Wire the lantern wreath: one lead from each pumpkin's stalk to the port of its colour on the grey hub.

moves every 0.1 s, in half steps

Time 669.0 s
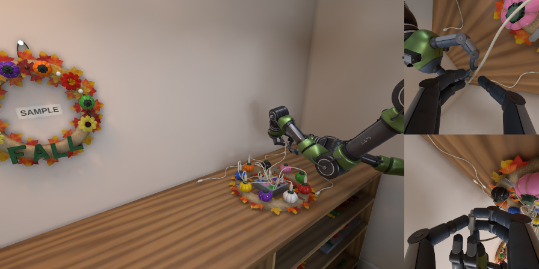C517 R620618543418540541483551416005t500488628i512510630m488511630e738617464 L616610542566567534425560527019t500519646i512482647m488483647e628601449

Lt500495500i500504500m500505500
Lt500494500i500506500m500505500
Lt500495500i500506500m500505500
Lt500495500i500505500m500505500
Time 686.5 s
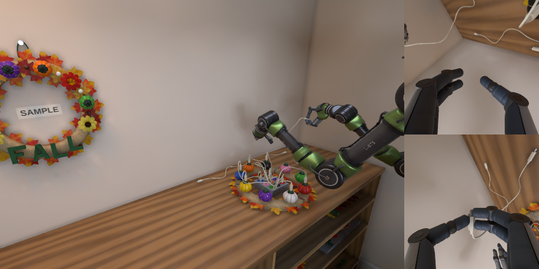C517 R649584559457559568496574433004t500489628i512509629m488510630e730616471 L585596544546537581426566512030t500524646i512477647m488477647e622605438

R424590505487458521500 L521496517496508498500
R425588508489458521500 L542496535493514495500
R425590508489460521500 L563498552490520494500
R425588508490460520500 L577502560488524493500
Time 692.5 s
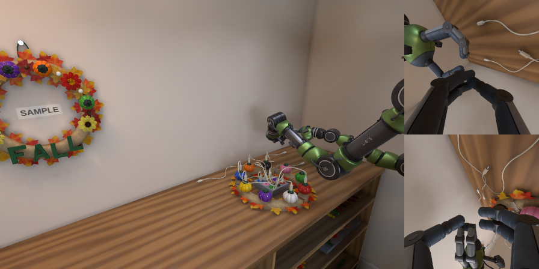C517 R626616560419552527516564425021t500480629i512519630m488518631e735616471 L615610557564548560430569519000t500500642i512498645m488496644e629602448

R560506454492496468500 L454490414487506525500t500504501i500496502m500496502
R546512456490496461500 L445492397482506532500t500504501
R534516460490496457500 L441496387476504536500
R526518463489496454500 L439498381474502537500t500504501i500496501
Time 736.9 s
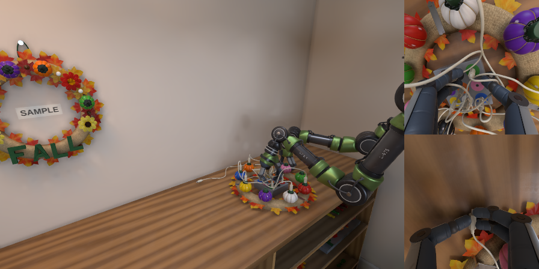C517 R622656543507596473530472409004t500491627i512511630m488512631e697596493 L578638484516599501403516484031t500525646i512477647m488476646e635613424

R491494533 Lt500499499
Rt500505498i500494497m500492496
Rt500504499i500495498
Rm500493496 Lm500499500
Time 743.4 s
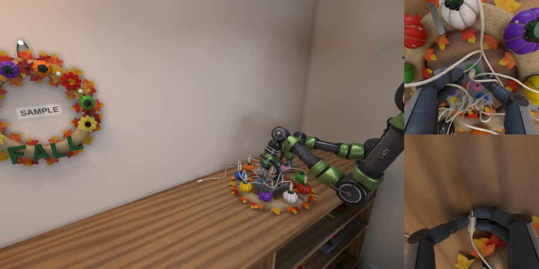C517 R620658546499600504533504406006t500488627i512511629m488511629e702602485 L578637484517599501403516484030t500524646i512477647m488477647e635613424

R514480530 Lt500499500
R513476536
R512474538i500493497m500491496
R513474536 Lt500501500
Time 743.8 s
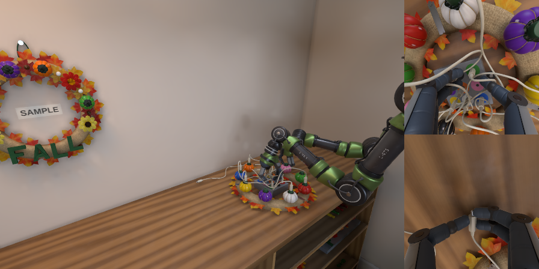C517 R622655551499600503533504406006t500489627i512511630m488512630e702602487 L578637484517599501403516484029t500522645i512477647m488477647e635613424

R511480526
hold
Lt500503501
Lt500504501
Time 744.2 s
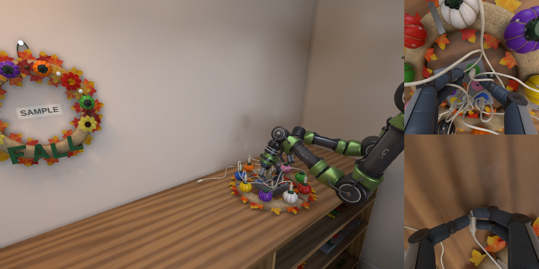C517 R622652555499600503533504406005t500489627i512510630m488513631e702601489 L578638484517599501403517484028t500522645i512477647m488477647e635613424

hold
Rm500489494 Lt500504501
R504498500 Lt500505501
R500490494
R496478488 Lt500505501
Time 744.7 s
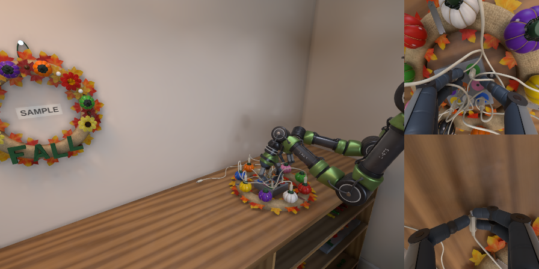C517 R622652554499600504533504406005t500489627i512510630m488512631e702601489 L578638484517599501403517484029t500523646i512477647m488477647e635613424

R492458482 Lm500500499
R490438478 Lt500504500m500500499
R487420473t500505498i500495498m500491495 L501492498m500499500
R484412470t500504499i500497498m500492495 L501486498m500499501
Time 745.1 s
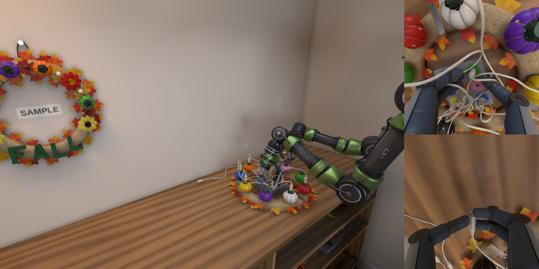C517 R621644552499600504533504406005t500489628i512510630m488512631e701600488 L578637484517599501403516484032t500526646i512477647m488478646e635613424

R482410466 L501478498t500501500
R480414466 L503474499
R482430466t500505497 L503472499
R483448469 L503472499t500499500
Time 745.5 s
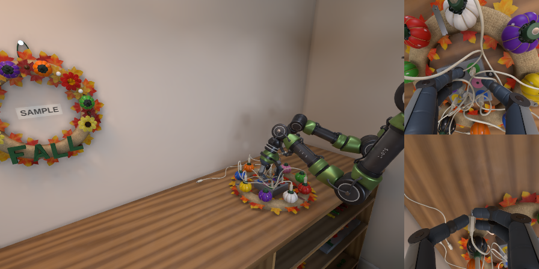C517 R617631546498600504533504406006t500488629i512510629m488511630e697599487 L578634484516599501403516484033t500527646i512477647m488477647e634613425

R490468478 L503480499
Lt500498500
Lt500498500
hold
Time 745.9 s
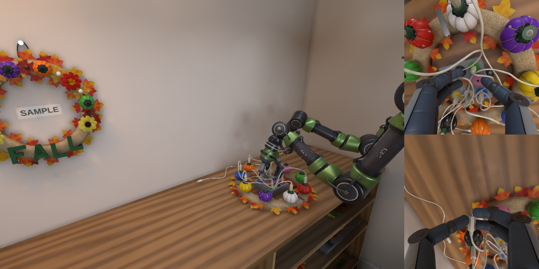C517 R616627544499600503533504406006t500488629i512510629m488511630e696598486 L578632484517599501403516484031t500525646i512477647m488477647e634613426

hold
L503496499t500504500i500496500m500496500
L503494499t500513500i500487500m500488500
L502492501t500519500i500481500m500481500
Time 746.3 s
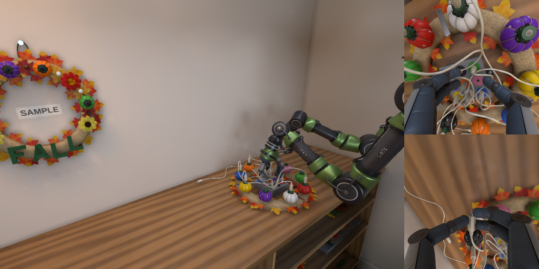C517 R616627544499600503533504406006t500488629i512510629m488511630e695598486 L578631484517599501403516484045t500532646i512470647m488470647e634612426

L502492501
L502490501
L503490499
L503488499
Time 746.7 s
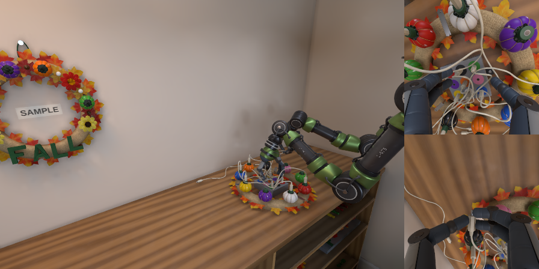C517 R616627544499600503533504406006t500488629i512510629m488511630e695598486 L578630484516599501403516484069t500544646i512458647m488458647e633612426

L503488499
L503488499
L503486499
L503486499
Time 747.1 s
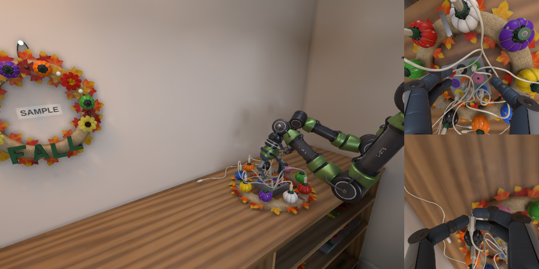C517 R616627544499600503533504406006t500488629i512510629m488511630e695598486 L578629484517599501403516484069t500544646i512458647m488457647e633612427

Ri500498500 L503486499
hold
hold
Rt500506497i500496499
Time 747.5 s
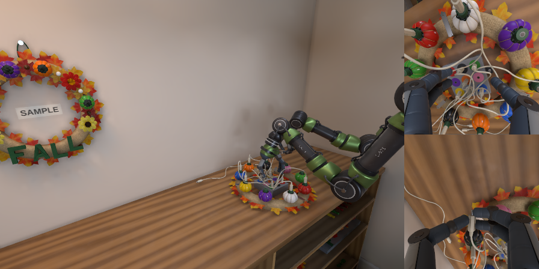C517 R616627544499600503533504406006t500488629i512510630m488511630e695598486 L578627484516599501403516484069t500544646i512458647m488457647e632612427

hold
hold
R507496494502504510500 Lt500492500i500508500m500508500
R514492488502508520500 L503494499t500488500i500512500m500512500
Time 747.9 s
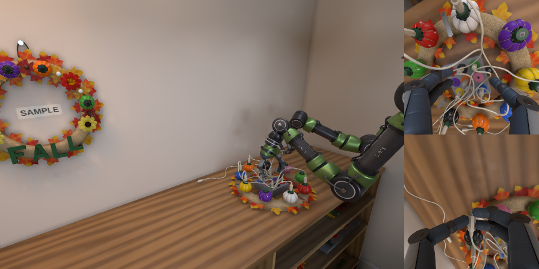C517 R616627544498600504532504405006t500488629i512510630m488511630e696598486 L578627484517599501403516484067t500542646i512459647m488459647e632612427

R518490484505514530500 L507470503503502503500t500488500i500512500m500512500
R520486482508516538500 L513440510505504509500t500488500i500512500m500512500
R520486482511518541500 L525416523514508514500t500497499i500502499m500503499
R521486481514516545500 L538406540520512519500t500488497i500509498m500510498
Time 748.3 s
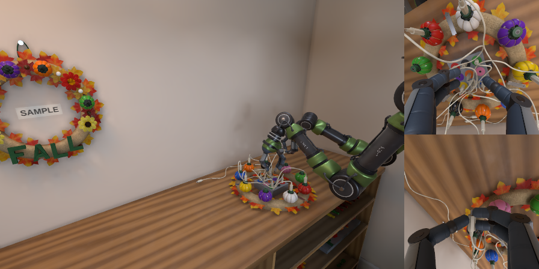C517 R618625541478597509522514403006t500488629i512510630m488511630e704604482 L579619486512599504402512487040t500529645i512472646m488472646e632611429

R522486479516516546500 L553408555531512515500t500497500i500502500m500502500
R522486479518516544500 L563414567536514508500t500489498i500508499m500508499
R522486479520514545500 L569426574540512497500t500501501i500501501m500501501
R522486479523512544500 L570438577542512487500t500495499i500504499m500505499
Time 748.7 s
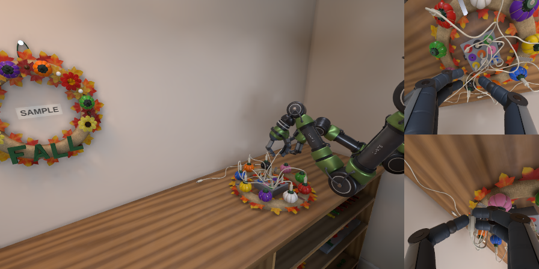C517 R621623538456587521509527404006t500488629i512510630m488511630e716611475 L588606497508597522401510496027t500521644i512477646m488478646e633610433

R522488479525510545500 L569450579542510478500t500504502i500499501m500499501
R520488478527508546500 L569458579540510471500t500503501
R520490478528504546500 L569466579536510465500i500499501
R520490478528500546500t500507497i500496498 L570474577529510460500
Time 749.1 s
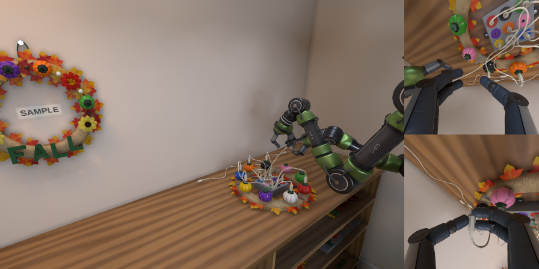C517 R623621536438570535496541409006t500488629i512510630m488511630e730616467 L599599510524588541403524505030t500524645i512477647m488477647e633609436

R520490478529496545500t500507496m500492495 L570480577522510457500
R519490480527492544500 L572486577518510456500
R518490482525486543500t500508496i500495497m500491495 L574496576520510456500
R518490484522480542500 L577506575522508462500
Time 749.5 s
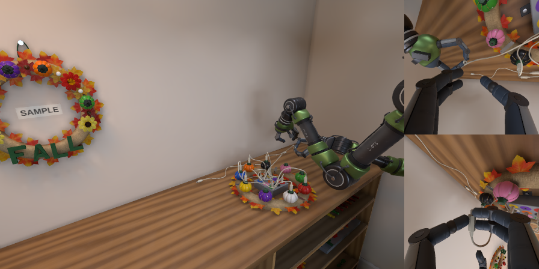C517 R626619534422548540488552416005t500488629i512510630m488511630e743618461 L611597523545575548412545514030t500524645i512477647m488477647e631607439

R518492484519476538500t500508495 L579524565522508468500
R516494483515476532500 L574538552518506477500
R512496486508482523500 L555534534512504486500
hold
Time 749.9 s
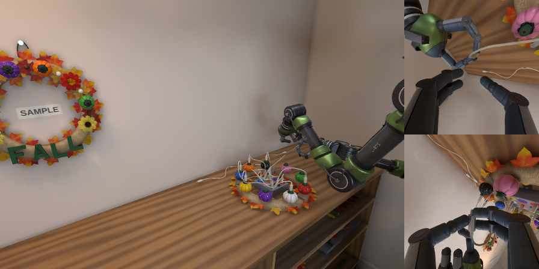C517 R628618531411532534489557418005t500488628i512510630m488511630e751618457 L621602532556564553418554521030t500524645i512477647m488477647e635609437

hold
hold
hold
hold
L516518483495498513500t500496500i500504500m500504500
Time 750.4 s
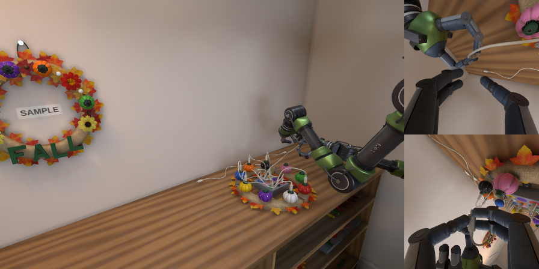C517 R628618531410530533489556418005t500488628i512510630m488511630e751618457 L622603532556563553419554521030t500524645i512477647m488477647e636609436

L528538470493496523500t500494499i500505499m500505499
L530542469492496525500t500497500i500503500m500503500
L524532480494498519500t500493497i500506498m500506498
Lt500485494i500512496m500513496
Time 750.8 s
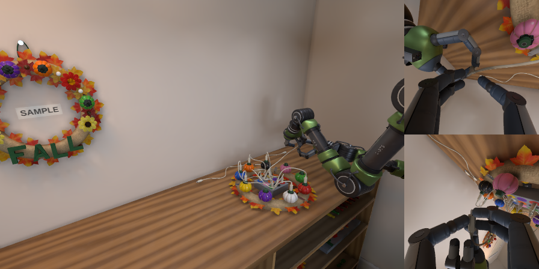C517 R628618531410530533489556418005t500488628i512510630m488511630e751618457 L625608529549570552413547518022t500520645i512481646m488481646e640612432

R501500498 Lt500501501i500500501m500499501
Li500496502m500495502
Lm500493502
hold
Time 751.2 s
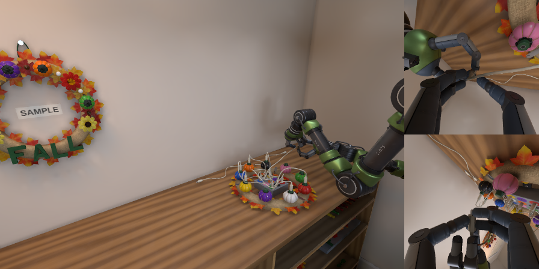C517 R628618531410530533489556418005t500488628i512510630m488511630e751618457 L626610528546572551412544518020t500519645i512482646m488482647e641612432

L502498496
hold
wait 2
L500500496
R501498498
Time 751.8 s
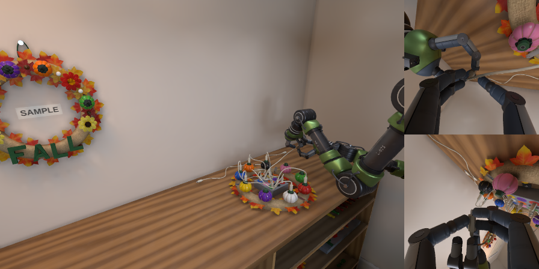C517 R628618531410530533489556418005t500488628i512510630m488511630e751618457 L626609528546572551412544518021t500520646i512482647m488481647e641612431

hold
L501498498
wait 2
L502498501t500495500i500505500m500505500
L502498501497500501500
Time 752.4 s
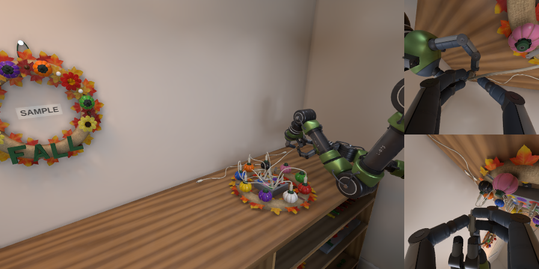C517 R628618531410530533489556418005t500488628i512510630m488511630e751618457 L626610528546572551412544518020t500519646i512482647m488482647e641612431

Lt500495500i500505500m500505500
L502498501t500495500i500505500m500505500
Lt500495500i500505500m500505500
Lt500495500i500505500m500505500
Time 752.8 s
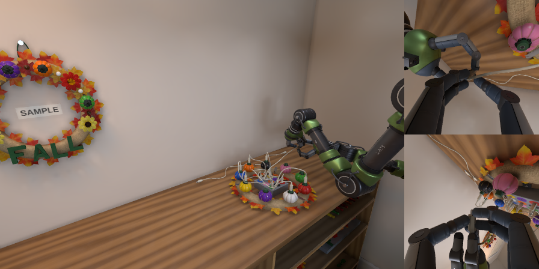C517 R628618531410530533489556418005t500488628i512510630m488511630e751618457 L626609528546573550412544517006t500512646i512489647m488489647e641612432

Lt500495500i500501500m500505500
Lt500495500m500505500
Lt500499499i500502499m500501499
Lt500491495i500510496m500507496
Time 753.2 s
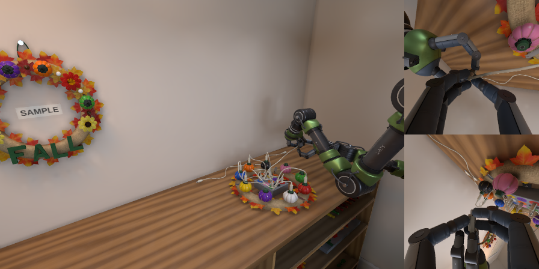C517 R628618531410530533489556418005t500488628i512510630m488511630e751618457 L626609528546573550412544517000t500507645i512489647m488493646e641612432

Lt500482489i500518492m500513493
Lt500477485i500522489m500518490
Lt500480488i500520490m500513493
Rt500508496i500494498m500489494 Lt500480488i500520490m500512494
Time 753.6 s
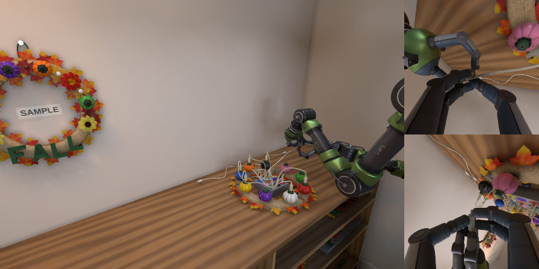C517 R628618531410530533489556418005t500489628i512510629m488512631e751618457 L626609528546573550412544517000t500504643i512491646m488499643e641612432

Li500521490m500512494
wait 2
L502500494501502498500t500487493i500515493m500505497
Lt500501499i500503498m500493501
L503502493t500511502i500494500m500485503
Lt500513503i500493500m500486503
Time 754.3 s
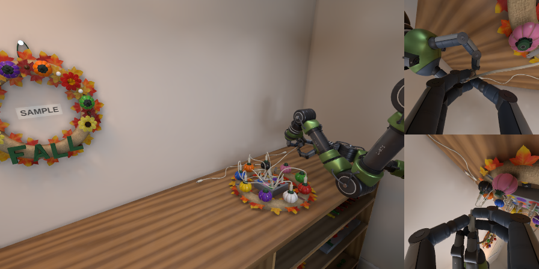C517 R628618531411530533489556418005t500489628i512510630m488511631e751618457 L626610528547573550412544518000t500507643i512490646m488494644e641612432

L502502494t500513503i500493501
Lt500506501i500496500
Lt500501500i500499500
hold
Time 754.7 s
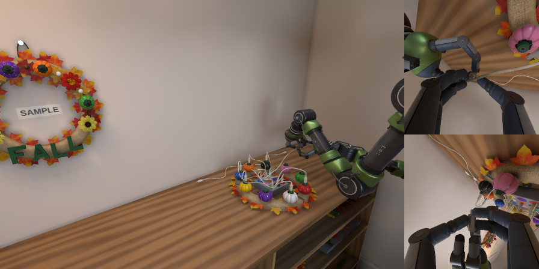C517 R628618531410530533489556418005t500488629i512510630m488511631e751618457 L626610527547573550412544518017t500518646i512484646m488484646e641612431

hold
hold
L500498500t500495500i500505500m500505500
hold
Lt500495500i500505500
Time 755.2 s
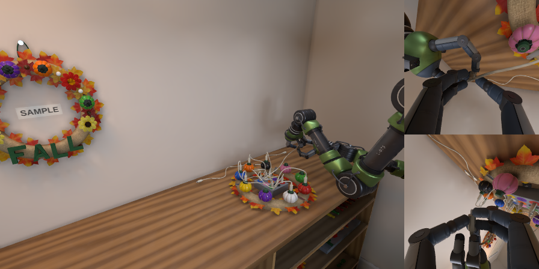C517 R628618531410530533489556418005t500488629i512510630m488511631e751618457 L626610528547573550412544518010t500514646i512487647m488487647e641612431

Lt500495500i500505500m500505500
Lt500495500i500505500m500505500
L501498498t500495500i500505500m500505500
Lt500500499i500500499m500505500
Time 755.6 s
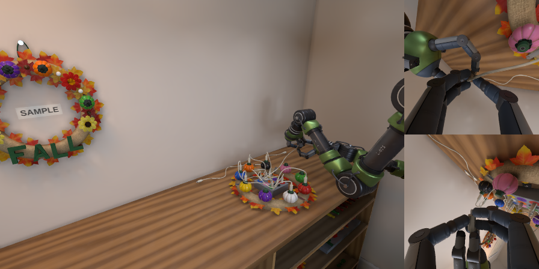C517 R628618531410530533489556418005t500488629i512510630m488511631e751618457 L626610528547573550412544518002t500510646i512490647m488492647e641612432

Lt500490495i500508496m500506497
Lt500481489i500516492m500512493
Lt500475485i500521489m500516490
hold
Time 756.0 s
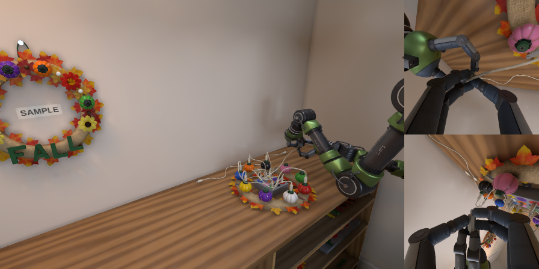C517 R628618531410530533489556418005t500488629i512510630m488511631e751618457 L626610528547573550412544518000t500506643i512491646m488499643e641612432

hold
Lm500511494
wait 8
Lt500482489i500519491m500509495
L504498500500498500500t500493496i500509495m500499499
Lt500507501i500498499m500488503
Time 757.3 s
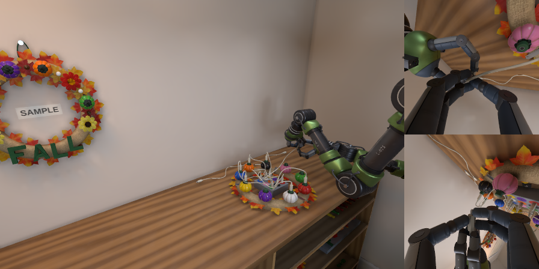C517 R628618531410530533489556418005t500488629i512510630m488511630e752618457 L626610528546573550412544517000t500506643i512491646m488498643e641612431

Lt500512503i500493501m500485504
Lt500513503i500492501
L501498498
Lt500503500i500498500
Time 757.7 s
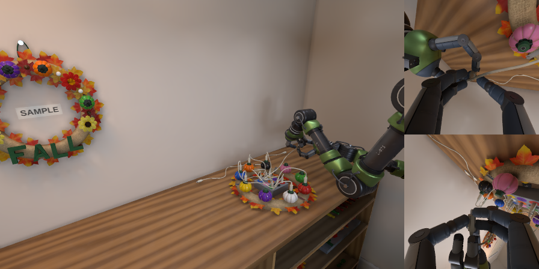C517 R628618531410530533489556418005t500488629i512510630m488511631e751618457 L626610528546573551412544517017t500519645i512483647m488485647e641612432

Lt500499500
Lm500499500
Lt500499500
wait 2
L501498498502502501500t500495500i500505500m500506500
hold
Lt500495500i500505500m500506500
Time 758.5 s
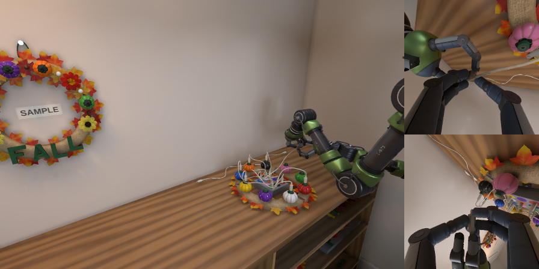C517 R628618531410530533489556418005t500488629i512510630m488511631e751618457 L626610528546573551412544518008t500513645i512487647m488489647e641612431

Lt500495500i500505500m500506500
Lt500495500i500505500m500506500
L500500500t500495500i500505500m500505500
Lt500496498i500504498m500504498
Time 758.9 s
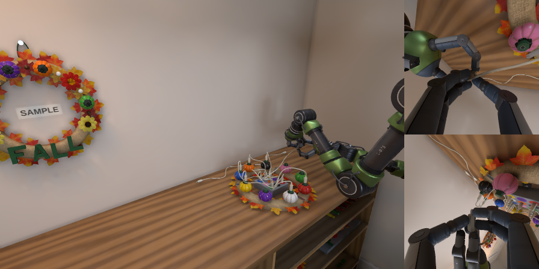C517 R628618531410530533489556418005t500488629i512510630m488511631e751618457 L626610528546573551412544518000t500509646i512490648m488495647e641612431

Lt500487492i500512494m500510494
Rm500490493 Lt500476486i500521489m500518490
Lt500476485i500523488m500519490
Li500523489m500516492
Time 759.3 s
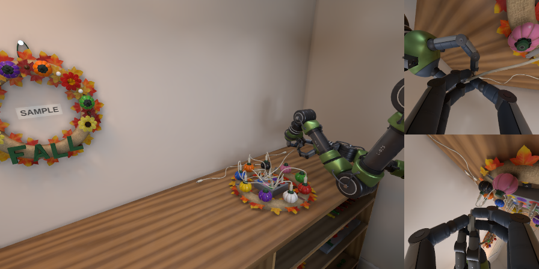C517 R628618531410530533489556418005t500488629i512510630m488511630e751618457 L626610528546573551412544518000t500505643i512491647m488501643e641612431

Lt500477487
hold
hold
Rt500504498i500497499m500495497
Rt500500501i500499500m500499500 Lt500477486
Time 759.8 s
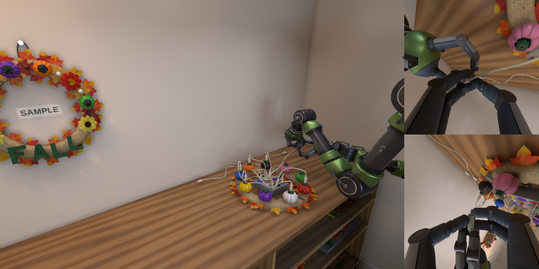C517 R628618531411530533489556418006t500488629i512510630m488511631e751618457 L626610528546573551412544518000t500505644i512491647m488502644e641612431

Rt500499500i500501500m500501500
Rt500498500i500503500m500503500
Rt500496499i500504500m500504499
Rt500493499i500509500m500507499
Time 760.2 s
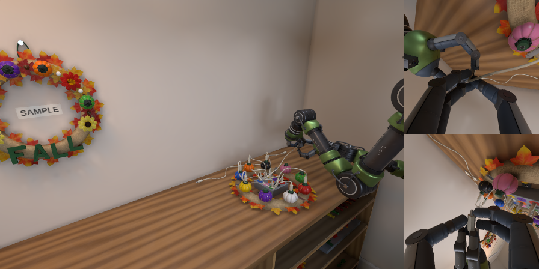C517 R628618531410530533489556418012t500484629i512513630m488514630e751618457 L626610528546573551412544518000t500505644i512491647m488502644e641612431

Rt500493500i500509500 Lt500481489i500519491m500511494
Rt500496500i500505500m500504500 L501498498i500520490
Rt500499501 Lt500480488m500512493
hold
Lt500479488i500521490
Li500521489m500513492
R517498505500502500500 Lt500478487i500522489
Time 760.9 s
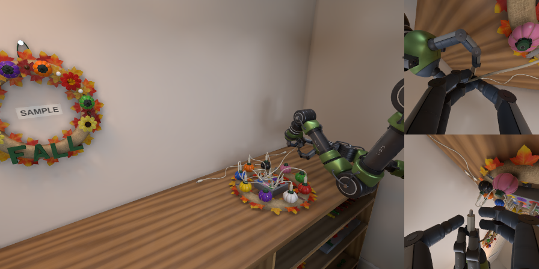C517 R628618531410530533489556418023t500479629i512519630m488519630e751618457 L626610528547573551412544518000t500505644i512491647m488501644e641612431

R542496518500506500500
R562496539499510497500 L499494493499502502500t500477486m500514492
R563496563498514490500 L496486483496506505500
R552498578496518483500 L493480475492510510500
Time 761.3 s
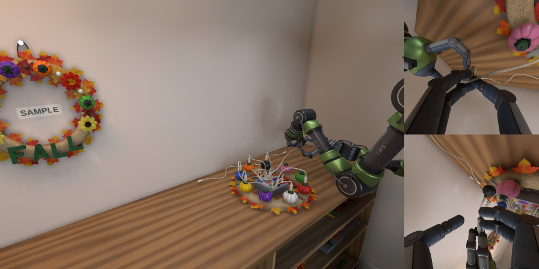C517 R635617536412532536487556418023t500479629i512519630m488519630e754617455 L626609527546573550412543519000t500505644i512491647m488502644e641612432

R539500583492518477500 L492480473490514513500
R528500583489516469500 L493482471489516517500
R520500582486512466500 L493484469487516516500
R515500578482508460500 L494484467486518518500
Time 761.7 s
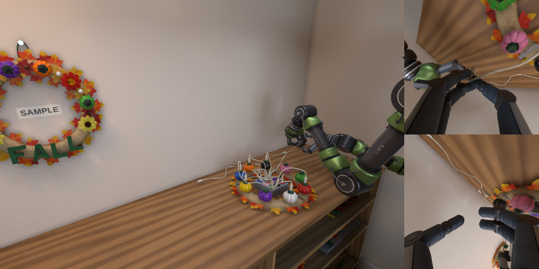C517 R640618548420543542486554417023t500479629i512519630m488519630e748618458 L625607523545579543410538522000t500505644i512491647m488502644e640611434

R512502576481504457500 L494484467484518517500
R509502573478500454500 L496486468485520520500
R506504574478498454500 L497488466485520520500
R505504576476496453500 L497490466487520521500
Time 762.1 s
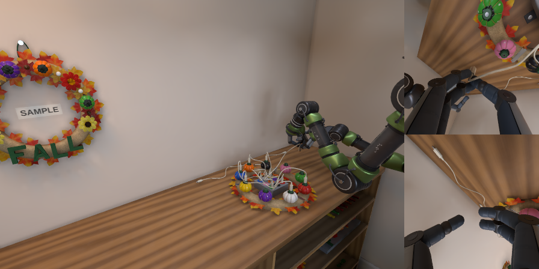C517 R642619562435567537497546411023t500479629i512519630m488519630e737617469 L623605518539587531409531529000t500505644i512491647m488502644e640610436

R506504580476494453500 L496492464492520520500
R504504584476492453500 L496494464493520521500
R504506588478490454500 L498498462493520523500
R503508592478488454500 L498500462491520522500
